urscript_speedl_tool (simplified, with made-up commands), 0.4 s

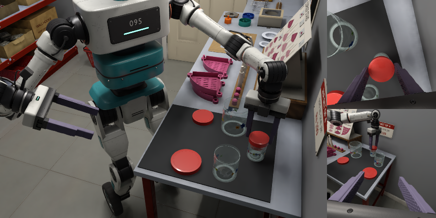R -226 532 624, 89 46 4, 4 -1 -100, 91. L 303 715 735, 0 100 0, 87 0 -50, 67. Base. Camera 814, -3 62 78, 100 4 0

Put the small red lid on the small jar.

right: speedl(in_tool([0.000, 0.000, 0.000, 0.00, 0.00, 0.00]), a=5)
right: rq_move(73)
left: speedl(in_tool([0.000, 0.000, 0.000, 0.00, 0.00, 0.00]), a=5)
left: rq_move(95)
set_base([0.000, 0.000, 0.000])
